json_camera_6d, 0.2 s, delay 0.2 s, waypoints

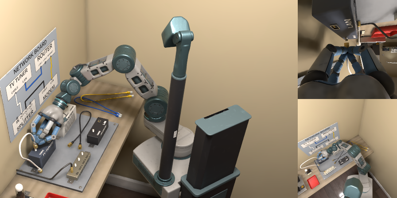R -464 169 1652, -47 84 -27, 45 -3 -89, 6, tips 0 -12 157, 14 0 157, 0 12 157, -13 0 157. Base. Camera 1312, 7 -79 -61
{"arm": {"position": [-0.464, 0.169, 1.652], "rotation": [0.759, 0.539, 0.366, 0.454, -0.035, -0.890], "gripper": 0.006, "thumb": [0.000, -0.012, 0.157], "index": [0.014, 0.000, 0.157], "middle": [0.000, 0.012, 0.157], "ring": [-0.013, 0.000, 0.157]}, "base": [0.000, 0.000, 0.000]}

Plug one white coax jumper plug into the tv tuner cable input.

{"arm": {"position": [-0.465, 0.170, 1.653], "rotation": [0.757, 0.542, 0.365, 0.453, -0.033, -0.891], "gripper": 0.000, "thumb": [0.000, -0.011, 0.156], "index": [0.013, 0.000, 0.157], "middle": [0.000, 0.001, 0.151], "ring": [-0.002, 0.000, 0.151]}, "base": [0.000, 0.000, 0.000]}
